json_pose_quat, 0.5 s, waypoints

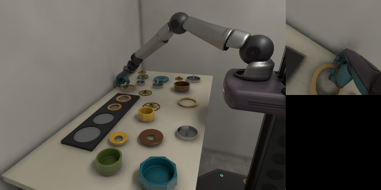R 771 -177 7, 0 0 -100, 100 -6 0, 1, tips 18 34 106, 19 56 108, 7 44 68, -10 40 61, -21 40 55. Base. Camera 191 835 490, 36 -83 -42, -93 -38 -5
{"arm": {"position": [0.771, -0.177, 0.007], "rotation": [0.000, 0.729, 0.684, 0.000], "gripper": 0.001, "thumb": [0.018, 0.034, 0.106], "index": [0.019, 0.056, 0.108], "middle": [0.007, 0.044, 0.068], "ring": [-0.010, 0.040, 0.061], "little": [-0.021, 0.040, 0.055]}, "base": [0.000, 0.000, 0.000]}

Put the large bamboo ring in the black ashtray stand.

{"arm": {"position": [0.771, -0.176, 0.023], "gripper": 0.000, "thumb": [0.018, 0.038, 0.104], "index": [0.020, 0.052, 0.105], "middle": [0.006, 0.044, 0.064], "ring": [-0.010, 0.041, 0.057], "little": [-0.021, 0.041, 0.052]}}
